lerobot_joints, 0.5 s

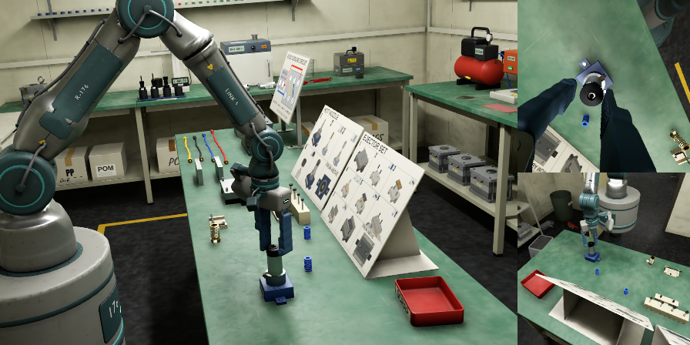R joints -15 37 112 3 32 -34, 509 134 122, -3 2 -100, -72 69 4, 44. Torso joints 247. Base. Camera 475 -1077 684, 2 95 -30, 100 -4 -7
{"j1.pos": -14.8, "j2.pos": 36.9, "j3.pos": 112.4, "j4.pos": 3.3, "j5.pos": 32.0, "j6.pos": -34.2, "grip.pos": 49, "t1.pos": 246.9, "forward.pos": 0.0, "left.pos": 0.0, "turn_left.pos": 0.0}

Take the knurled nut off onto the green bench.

{"j1.pos": -14.2, "j2.pos": 37.6, "j3.pos": 110.9, "j4.pos": 5.4, "j5.pos": 29.6, "j6.pos": 32.8, "grip.pos": 49, "t1.pos": 246.9, "forward.pos": 0.2, "left.pos": 0.0, "turn_left.pos": 0.0}
